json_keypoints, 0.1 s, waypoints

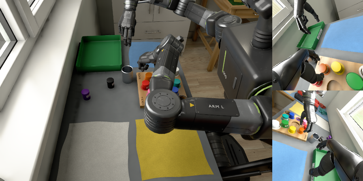R 490 -360 142, 0 0 -100, 26 97 0, 78, tips 15 0 124, 24 93 126, 6 94 126, -10 40 66, -21 39 59. L 403 -178 80, 0 0 -100, -75 66 0, 46, tips 15 -17 124, 24 -77 125, 6 -77 126, -10 -40 66, -21 -39 60. Base. Camera 476 502 687, -1 -67 -74, -100 1 0
{"right": {"points": [490.8, -359.7, 261.8, 477.7, -407.1, 141.9, 502.9, -312.4, 141.7], "thumb": [14.9, 0.3, 124.3], "index": [23.5, 92.7, 125.7], "middle": [6.2, 93.7, 125.5], "ring": [-9.6, 40.1, 66.0], "little": [-21.0, 38.9, 59.4]}, "left": {"points": [402.3, -177.8, 199.5, 378.0, -156.3, 79.4, 427.1, -199.8, 79.6], "thumb": [15.0, -16.6, 124.4], "index": [24.1, -77.2, 125.4], "middle": [6.2, -77.1, 125.7], "ring": [-10.2, -40.3, 65.9], "little": [-21.4, -39.1, 59.7]}, "base": [0.0, 0.0, 0.000]}

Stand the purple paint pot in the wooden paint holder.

{"right": {"points": [490.5, -360.2, 262.5, 478.1, -406.8, 142.3, 503.0, -312.4, 142.8], "thumb": [15.0, 0.3, 124.3], "index": [23.8, 92.0, 125.6], "middle": [6.2, 92.9, 125.5], "ring": [-9.7, 40.3, 66.1], "little": [-20.9, 39.5, 58.6]}, "left": {"points": [422.3, -167.7, 220.3, 396.7, -144.3, 100.4, 448.4, -190.3, 100.3], "thumb": [15.0, -13.6, 124.4], "index": [24.1, -79.2, 125.4], "middle": [6.2, -80.1, 125.7], "ring": [-10.3, -40.2, 65.6], "little": [-21.0, -39.1, 59.9]}}
